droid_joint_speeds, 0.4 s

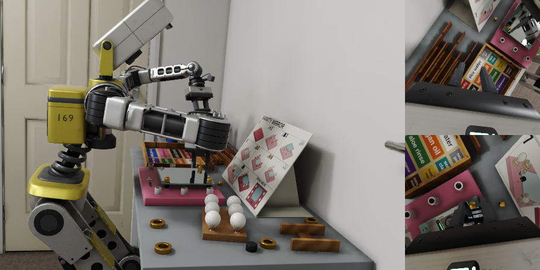R joints 84 27 -90 115 -103 62 14, 380 42 67, 13 46 -88, 97 -26 0, 34. L joints 122 75 -107 102 -60 80 -41, 428 305 210, 18 -44 -88, -93 -37 0, 36. Torso joints 311. Base. Camera 95 -1303 430, 20 96 -18, 98 -19 8

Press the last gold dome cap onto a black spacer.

[0.02, 0.00, 0.02, 0.00, 0.03, 0.02, 0.00, 0.68, 0.00, 0.00, 0.00, 0.00, 0.00, 0.00, 0.00, 0.67, 0.000, 0.000, 0.000, 0.000]
